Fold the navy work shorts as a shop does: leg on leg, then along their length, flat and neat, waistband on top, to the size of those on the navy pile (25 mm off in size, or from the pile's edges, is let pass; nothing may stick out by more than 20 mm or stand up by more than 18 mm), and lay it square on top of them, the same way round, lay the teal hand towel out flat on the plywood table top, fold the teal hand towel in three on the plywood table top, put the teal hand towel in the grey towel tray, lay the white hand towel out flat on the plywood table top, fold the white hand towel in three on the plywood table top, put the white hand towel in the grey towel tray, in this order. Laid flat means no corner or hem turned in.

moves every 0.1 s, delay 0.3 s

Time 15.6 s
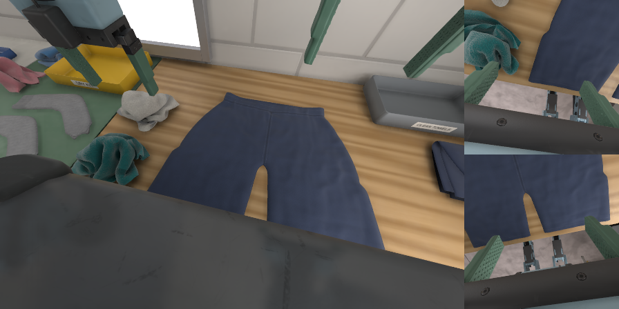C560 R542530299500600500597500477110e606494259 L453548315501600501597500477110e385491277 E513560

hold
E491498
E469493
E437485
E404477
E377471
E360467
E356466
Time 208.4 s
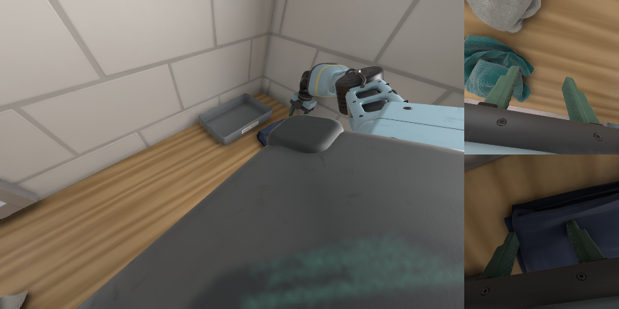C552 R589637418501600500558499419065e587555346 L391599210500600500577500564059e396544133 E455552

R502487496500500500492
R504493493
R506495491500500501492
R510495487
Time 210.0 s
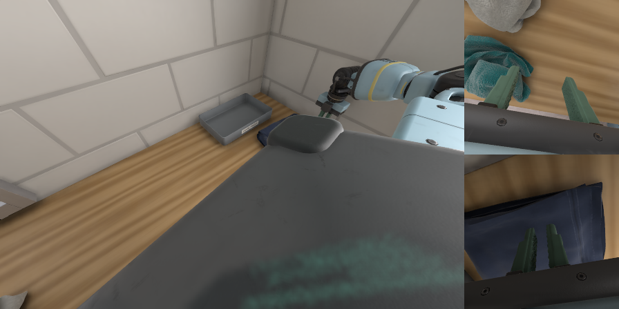C552 R607623394500600501558501419015e621544319 L391599210500600500577500564059e396544133 E455552

R504502500499500500513
R508503499499499500537
R510505499
R511508499500498500531
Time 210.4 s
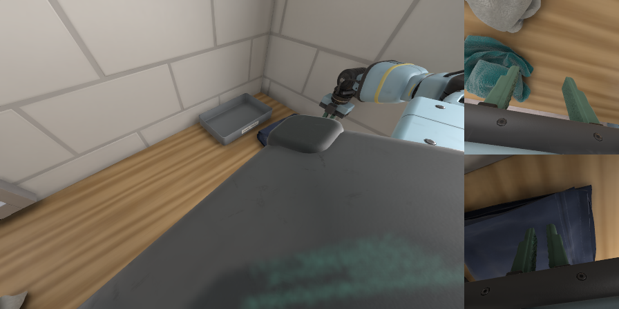C552 R610623390500600501558501419015e622544317 L391599210500600500577500564059e396544133 E455552

R509511499
R507512498
R504514498500499500500
R503517497
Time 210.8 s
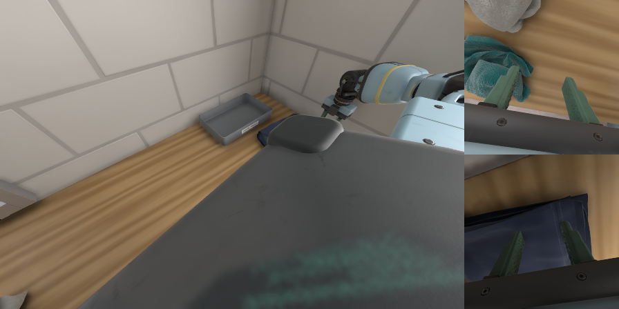C552 R614625390500600500560500420058e622544317 L391599210500600500577500564059e396544133 E455552

R502515498
R501511499
R500506500
hold
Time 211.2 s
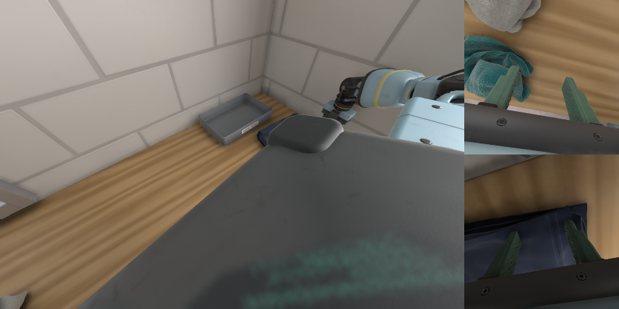C552 R616632389500600500561500421060e621545319 L391599210500600500577500564059e396544133 E455552

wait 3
R500501500
hold
R500502500
hold
hold
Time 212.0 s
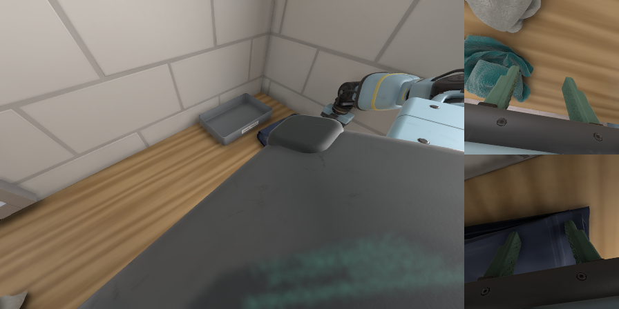C552 R617635389500600500561500421060e620545320 L391599210500600500577500564059e396544133 E455552

hold
R500501500
R500502500
hold
R500501498500501499500
R500501496
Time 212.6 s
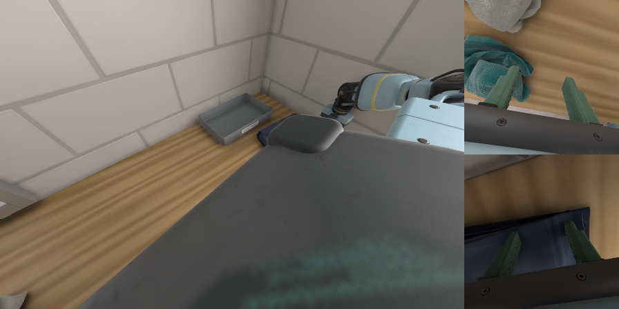C552 R617635389500600500561500421060e620545320 L391599210500600500577500564059e396544133 E455552

R500501495500501500500
R500501495500502500500
R501502495500502500500
R500501495500502500500
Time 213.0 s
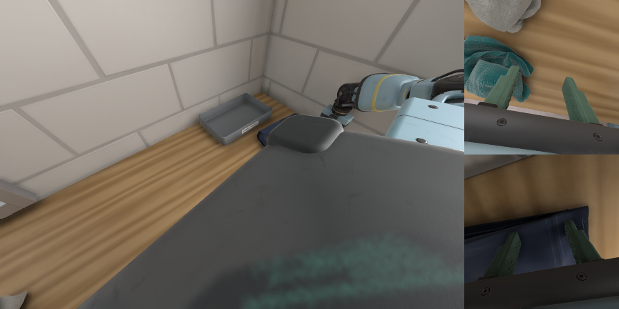C552 R616636388500600500560500420060e621545319 L391599210500600500577500564059e396544133 E455552

R500501495
R500501495500501500500
R500501495499502500500
R500501495
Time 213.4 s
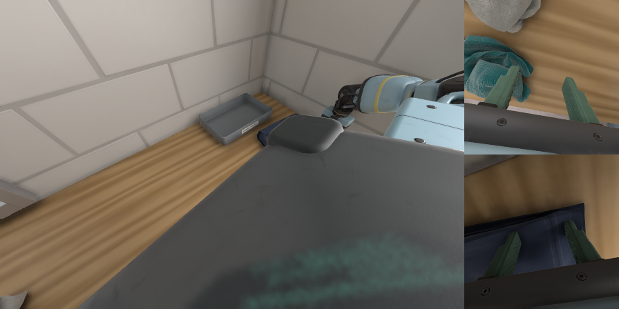C552 R616636386500600500558500418060e622544318 L391599210500600500577500564059e396544133 E455552

R499501495500501500500
R500501495500502500500
R499501495
R499501495500501500500
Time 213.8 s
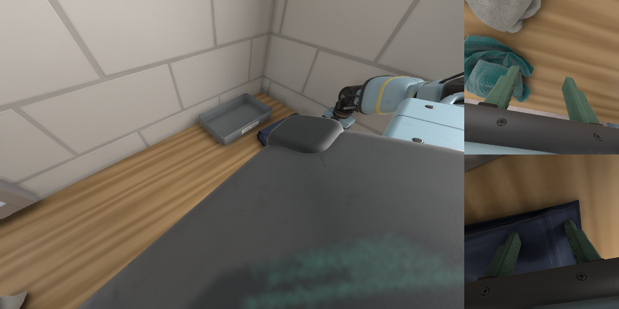C552 R616636384500600500556500417060e623544316 L391599210500600500577500564059e396544133 E455552

R499501495500502500500
R500501496
R500501497
hold
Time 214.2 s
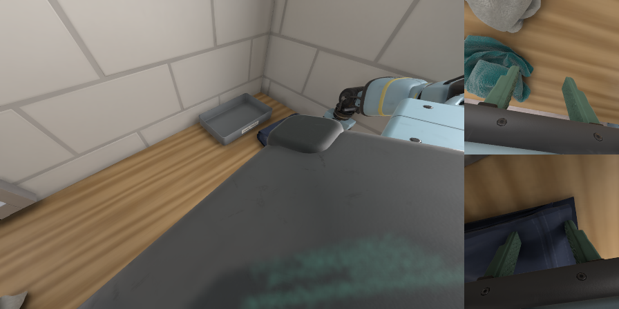C552 R616636382500600500554500416060e624543315 L391599210500600500577500564059e396544133 E455552

R500502499
hold
R500501500
hold
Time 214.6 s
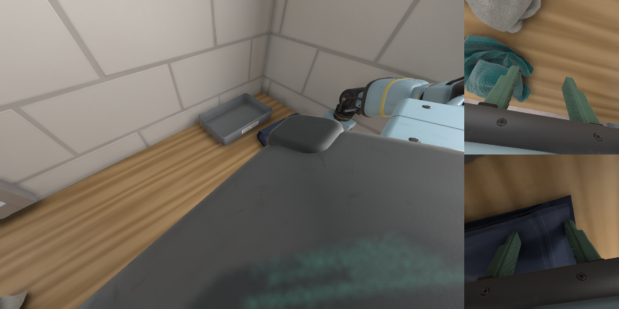C552 R616637381500600500553500415060e624543314 L391599210500600500577500564059e396544133 E455552

R500501500
R500502500
hold
hold
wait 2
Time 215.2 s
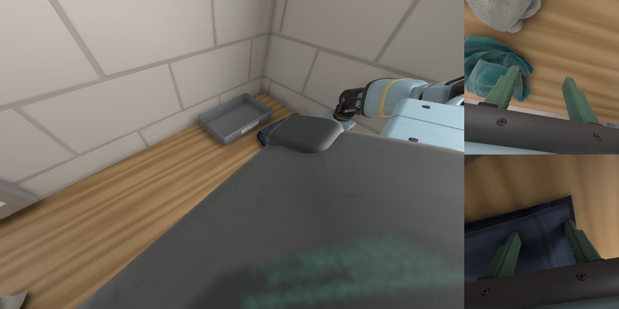C552 R616637381500600500553500415060e624543314 L391599210500600500577500564059e396544133 E455552

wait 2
R500501499
hold
R500497500
R500490500
R500484500
R500478500
R499477499500500500490
R497480499500499500491
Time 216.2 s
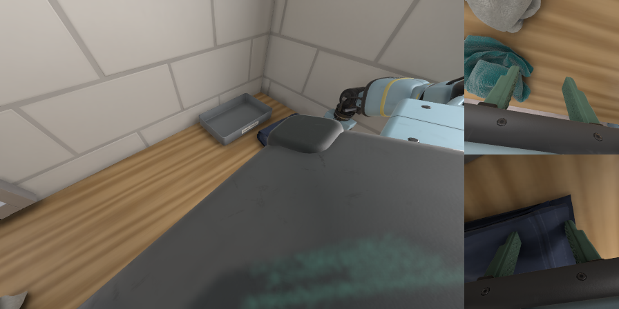C552 R616636381500600500553500415060e625543313 L391599210500600500577500564059e396544133 E455552

R493485498500499500489
R488487496500498500500
R482488494500498500479e503500495
R477489492500498500500e503500494
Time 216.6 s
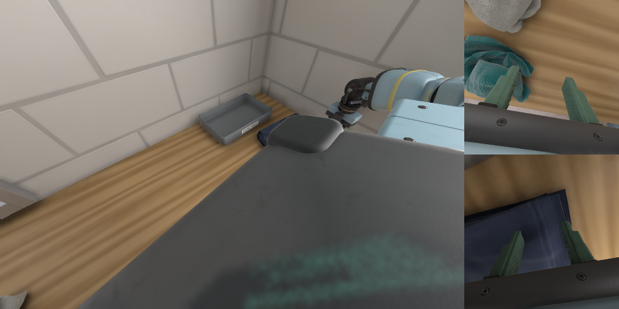C552 R615626380500600500554500416051e626541310 L391599210500600500577500564059e396544133 E455552

R472491490500498500469e502499496
R467493489
R468495490499499500484
R475498492499499500500
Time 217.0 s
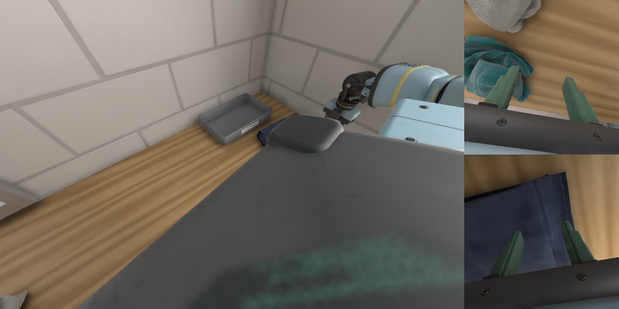C552 R610622379500600500556500417051e628540308 L391599210500600500577500564059e396544133 E455552

R483500494500499501500
R492500497500499501500
hold
hold
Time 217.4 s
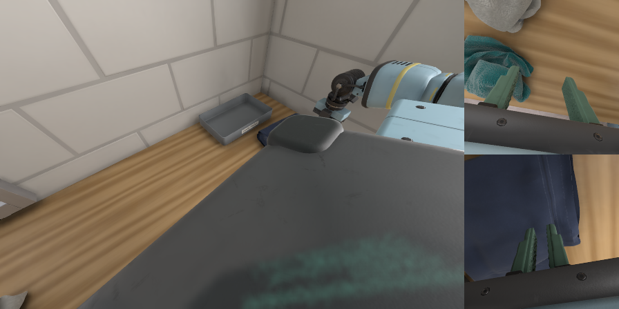C552 R596619374501600500557499418015e628539308 L391599210500600500577500564059e396544133 E455552

R500500500500504500500
R501500499500509500504
R501500498500513500500
R502500498500516500500e502501496
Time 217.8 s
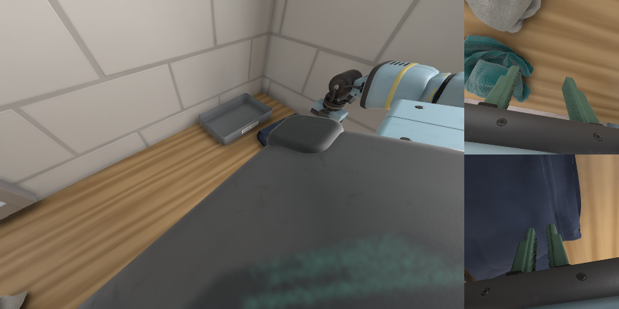C552 R594619373500600500558500419015e628539308 L391599210500600500577500564059e396544133 E455552

R502500498500517500500
R502500497500517500505
R501500496500517500500
R501500497500517500500
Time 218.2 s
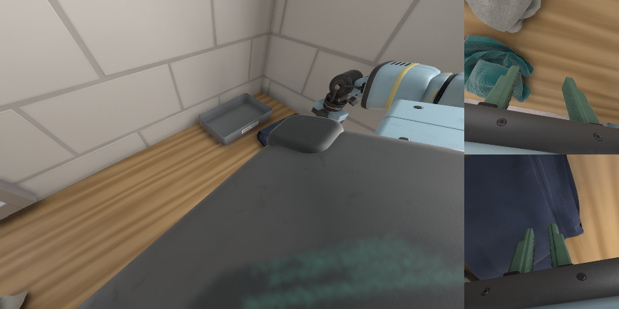C552 R594619372500600500543500410019e628538307 L391599210500600500577500564059e396544133 E455552

R502501497500517500500e502501496
R502501496500518500505
R501501496500518500500
R501500496500517500503
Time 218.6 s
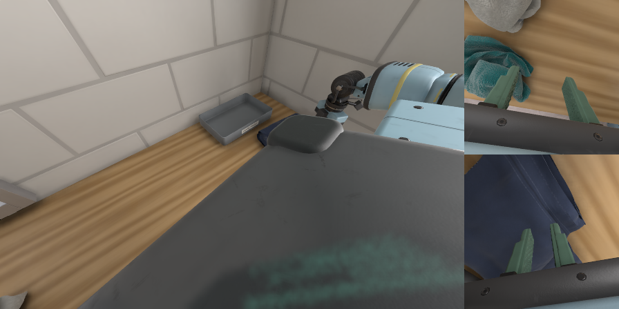C552 R595619371500600500522500402024e628538306 L391598210500600500577500564059e396544133 E455552

R502500496500517500500
R502501496500517500500e502501496
R502501495500517500500e502502496
R502501495500518500505e502501496
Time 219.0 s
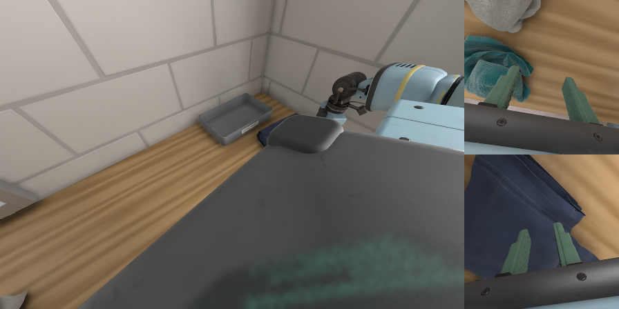C552 R595619370500600500495500400032e629538304 L391598210500600500577500564059e396544133 E455552

R502501495500518500500
R501501495500517500500
R501502495500517500500
R501501496500517500505
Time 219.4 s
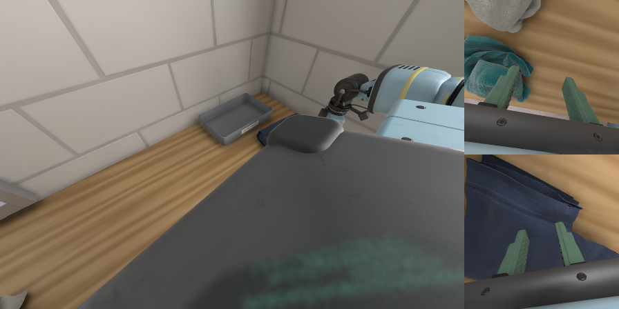C552 R596620367500600500467500406037e630538303 L391599210500600500577500564059e396544133 E455552

R502501495500517500500
R502502495500517500503e502502495
R502502495500517500500
R501503495500517500500
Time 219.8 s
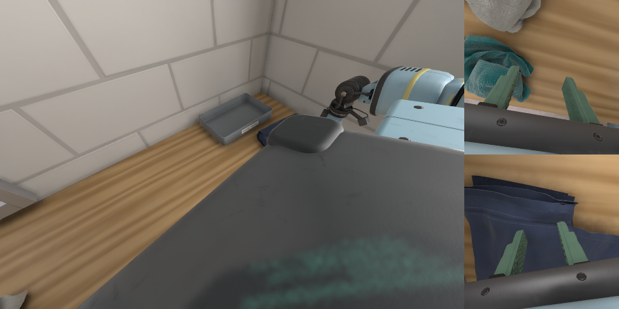C552 R597620365500600500443500418042e630537301 L391599210500600500577500564059e396544133 E455552

R502507494499514500500
R502512494499510500500
R501516496500505500500
R501517497
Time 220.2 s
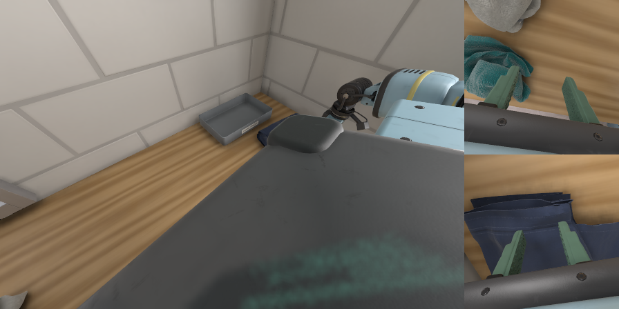C552 R597621363500600501424500435045e631537299 L391599210500600500577500564059e396544133 E455552

R501511498
R500504499
hold
hold
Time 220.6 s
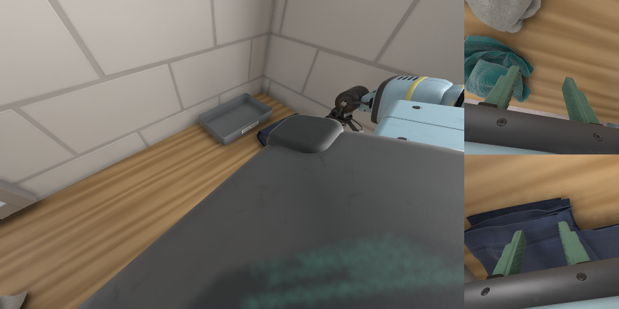C552 R598627361500600500418500442045e631537300 L391599210500600500577500564059e396544133 E455552

R500503500
R500506500
R500509499e500504501
R501510499
R501511499
